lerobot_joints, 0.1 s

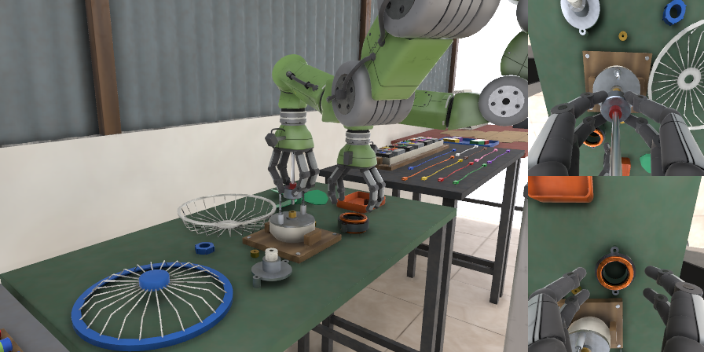R joints -8 -35 39 91 141 117 -31, 339 -161 837, 0 0 -100, -100 1 0, 83, tips 18 -50 147, 18 49 147, -18 49 147, -18 -49 147. L joints -30 -18 53 67 135 127 -15, 410 7 895, 0 0 -100, 100 0 0, 22, tips 19 18 146, 18 -19 146, -18 -20 146, -18 19 146. Torso joints 812. Base. Camera -145 733 1143, 65 -73 -23, -75 -66 -1
{"right_j1.pos": -8.2, "right_j2.pos": -35.2, "right_j3.pos": 39.4, "right_j4.pos": 91.3, "right_j5.pos": 140.7, "right_j6.pos": 117.0, "right_j7.pos": -30.6, "right_grip.pos": 66, "right_thumb_x.pos": 18.4, "right_thumb_y.pos": -50.0, "right_thumb_z.pos": 147.0, "right_index_x.pos": 18.4, "right_index_y.pos": 49.2, "right_index_z.pos": 147.0, "right_middle_x.pos": -18.4, "right_middle_y.pos": 49.3, "right_middle_z.pos": 147.0, "right_ring_x.pos": -18.4, "right_ring_y.pos": -49.3, "right_ring_z.pos": 146.8, "left_j1.pos": -30.1, "left_j2.pos": -18.1, "left_j3.pos": 52.7, "left_j4.pos": 67.3, "left_j5.pos": 134.7, "left_j6.pos": 127.1, "left_j7.pos": -15.0, "left_grip.pos": 17, "left_thumb_x.pos": 18.6, "left_thumb_y.pos": 18.2, "left_thumb_z.pos": 146.0, "left_index_x.pos": 18.4, "left_index_y.pos": -19.3, "left_index_z.pos": 145.7, "left_middle_x.pos": -18.4, "left_middle_y.pos": -19.9, "left_middle_z.pos": 145.7, "left_ring_x.pos": -18.4, "left_ring_y.pos": 19.0, "left_ring_z.pos": 145.8, "t1.pos": 811.6, "forward.pos": 0.0, "left.pos": 0.0, "turn_left.pos": 0.0}

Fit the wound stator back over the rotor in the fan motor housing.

{"right_j1.pos": -8.3, "right_j2.pos": -34.7, "right_j3.pos": 38.8, "right_j4.pos": 90.8, "right_j5.pos": 141.2, "right_j6.pos": 116.2, "right_j7.pos": -30.0, "right_grip.pos": 66, "right_thumb_x.pos": 18.4, "right_thumb_y.pos": -50.2, "right_thumb_z.pos": 147.0, "right_index_x.pos": 18.4, "right_index_y.pos": 49.5, "right_index_z.pos": 146.9, "right_middle_x.pos": -18.4, "right_middle_y.pos": 49.7, "right_middle_z.pos": 147.0, "right_ring_x.pos": -18.4, "right_ring_y.pos": -49.6, "right_ring_z.pos": 146.8, "left_j1.pos": -30.0, "left_j2.pos": -18.0, "left_j3.pos": 52.4, "left_j4.pos": 67.2, "left_j5.pos": 134.9, "left_j6.pos": 126.7, "left_j7.pos": -15.0, "left_grip.pos": 5, "left_thumb_x.pos": 16.6, "left_thumb_y.pos": -2.6, "left_thumb_z.pos": 136.7, "left_index_x.pos": 26.4, "left_index_y.pos": 10.7, "left_index_z.pos": 130.7, "left_middle_x.pos": -10.4, "left_middle_y.pos": 10.1, "left_middle_z.pos": 130.7, "left_ring_x.pos": -10.4, "left_ring_y.pos": -11.0, "left_ring_z.pos": 130.8, "t1.pos": 811.6, "forward.pos": 0.0, "left.pos": 0.0, "turn_left.pos": 0.0}
